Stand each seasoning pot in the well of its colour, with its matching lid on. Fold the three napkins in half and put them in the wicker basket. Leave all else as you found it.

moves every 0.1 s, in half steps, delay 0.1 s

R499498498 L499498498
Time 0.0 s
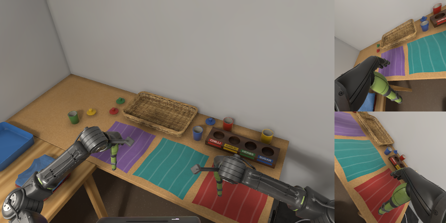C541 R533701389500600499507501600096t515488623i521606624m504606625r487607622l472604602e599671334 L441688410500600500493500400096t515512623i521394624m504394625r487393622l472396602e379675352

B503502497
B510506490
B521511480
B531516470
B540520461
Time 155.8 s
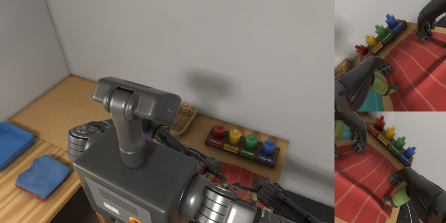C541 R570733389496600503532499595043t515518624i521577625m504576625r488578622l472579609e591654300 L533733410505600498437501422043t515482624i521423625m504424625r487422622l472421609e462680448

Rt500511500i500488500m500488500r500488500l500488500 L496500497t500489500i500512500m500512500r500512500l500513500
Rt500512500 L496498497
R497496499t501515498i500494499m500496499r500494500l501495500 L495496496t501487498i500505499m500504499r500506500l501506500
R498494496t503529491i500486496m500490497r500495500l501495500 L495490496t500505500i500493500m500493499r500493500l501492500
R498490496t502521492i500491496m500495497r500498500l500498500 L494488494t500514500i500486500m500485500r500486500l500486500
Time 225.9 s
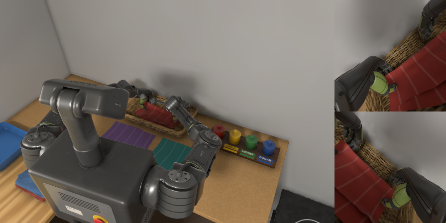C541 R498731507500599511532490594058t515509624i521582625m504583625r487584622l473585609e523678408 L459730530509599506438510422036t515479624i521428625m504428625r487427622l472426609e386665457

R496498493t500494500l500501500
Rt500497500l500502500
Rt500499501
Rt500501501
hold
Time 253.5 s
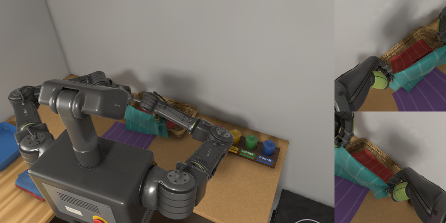C541 R478704472496600502542500591000t516543622i521557625m505558624r487554621l472556610e533671407 L437700499505600497446500416000t516454622i521442625m503447624r487449622l473447609e351650447

R514510526 L519506531502500499500
R516508526 L520506530
R516506526503500501500 L521506532503500501500
R516506526 L521506532
R519506526502500499500 L521506532502500499500
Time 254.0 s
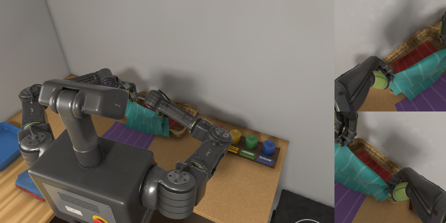C541 R481707480495600502542500591000t516543622i521557625m505558624r487554621l472556610e532672407 L443703508505600498446501416000t516454622i521442625m503447624r487449622l473447609e358651451

R519506526 L519506531
R516504526 L519506531502500499500
R516504526 L520506530
R517502527504500498500 L520504530504500498500
R517502527e494490506 L521502532
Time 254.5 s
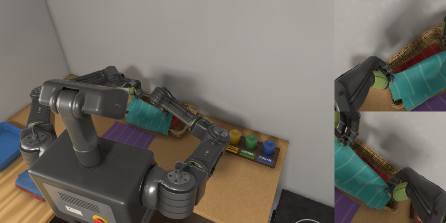C541 R486709488496600503542499591000t516543622i521557625m505558624r487554621l472556610e530671408 L448705518506600499446502416000t516454622i521442625m503447624r487449622l473447609e367653455

R516500526504500500500 L521502532504500500500
R517498527504500500500 L521502532506500499500
R517500527504500498500 L520502530
R516498526504500498500 L520500530504498498500
R514498522504500498500 L517500527
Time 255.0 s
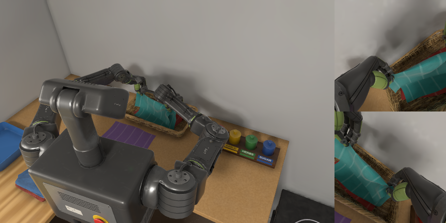C541 R490710496497600506542496591000t516543622i521557625m505558624r487554621l472556610e528669409 L454707527507600502446505416000t516454622i521442625m503447624r487449622l473447609e376655457

R513496520504500498500 L515502524504500498500e535498506
R509496513504500498500 L512500514e525496505
R506498506 L506496508e516502500
R503498501 L503496501
hold
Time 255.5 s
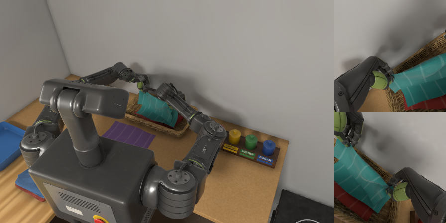C541 R493710501498600508542493591000t516543622i521557625m505558624r487554621l472556610e527669410 L456707533508600503446507416000t516454622i521442625m503447624r487449622l473447609e383655458

hold
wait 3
R502498495 L502498495
R502498492 L500498491
R503498489 L496498484
R501498486 L495496478
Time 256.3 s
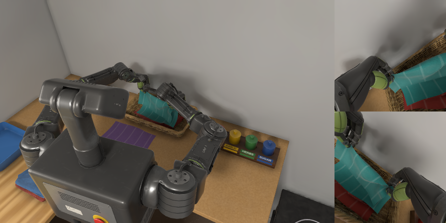C541 R493710501499600508542493591000t516543622i521557625m505558624r487554621l472556610e527669410 L457707532508600504446507416000t516454622i521442625m503447624r487449622l473447609e383655458

R502498483 L495498473
R504498482498500501500 L496498471498500501500
R506498481 L495498469
R505498479 L495498469498500501500
R503500480 L495500469
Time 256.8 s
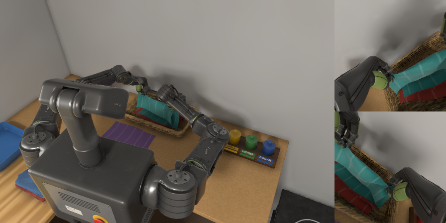C541 R493710497498600507542494591000t516543622i521557625m505558624r487554621l472556610e530670408 L455707526508600503446507416000t516454622i521442625m503447624r487449622l473447609e377655457

R501502481498500501500 L497500470
R503506485 L495504473498500501500
R504508486498500501500 L496508475496500502500
R502510492498500501500 L497514481
R502510495499500503500 L499516489498500501500
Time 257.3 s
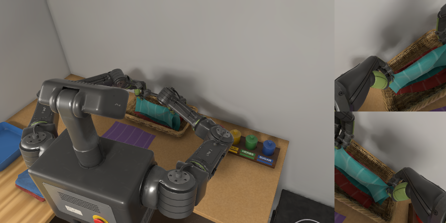C541 R494712493498600506542495591000t516543622i521557625m505558624r487554621l472556610e532671406 L453709518507600501446505416000t516454622i521442625m503447624r487449622l473447609e372656456

R500506496 L501512493e505502502
R501502497498500501500 L502506495e503496501
R501500497 L501500497
hold
hold
